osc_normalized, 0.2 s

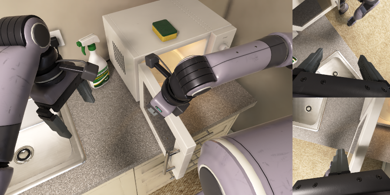R 378 54 300, 40 16 -90, 41 -91 2, 0. L 413 243 360, -13 -11 -98, -67 75 1, 94. Camera 94 226 767, 55 -29 -78, -47 -88 0

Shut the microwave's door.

[-0.063, -0.017, -0.150, -0.011, 0.028, 0.013, 1.00, 0.000, 0.000, 0.000, 0.000, 0.000, 0.000, -0.99]
